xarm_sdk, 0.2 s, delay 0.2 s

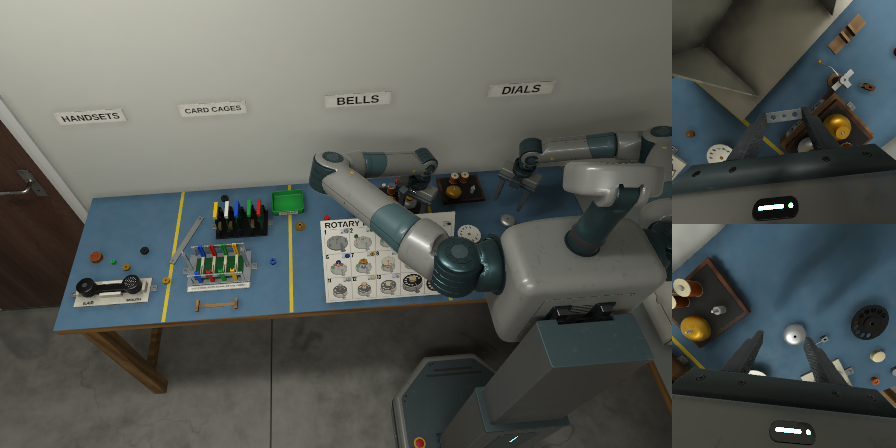R 565 -146 89, 0 1 -100, -65 -76 -1, 76. L 512 224 108, -9 8 -99, 62 79 0, 65. Base. Camera -422 523 1421, 58 -3 -81, -8 -100 -2
right.set_servo_cartesian([565.4, -145.7, 88.6, -179.6, 0.0, -40.3])
right.set_gripper_position(505)
left.set_servo_cartesian([512.5, 224.4, 108.3, 179.8, -6.9, 142.0])
left.set_gripper_position(431)
base.move(0.0, 0.0, 0.0)

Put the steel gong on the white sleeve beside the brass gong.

right.set_servo_cartesian([540.3, -164.9, 54.2, -179.9, 0.3, -40.4])
left.set_servo_cartesian([512.6, 224.5, 108.3, 179.8, -7.0, 142.0])
left.set_gripper_position(364)
